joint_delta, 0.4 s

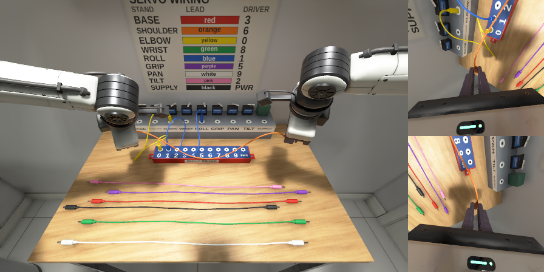R joints 112 45 -112 116 77 -84 2, 494 -249 948, 35 -25 -90, 85 -32 42, 10. L joints 112 36 -117 116 67 -88 16, 511 244 942, 46 40 -79, -75 -29 -59, 11. Torso joints 334. Base. Head 0 46. Camera 151 0 1304, 70 0 -72, 0 -100 0

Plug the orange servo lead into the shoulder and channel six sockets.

R492515528517459562645490 L510624517528446618529489 B500500500
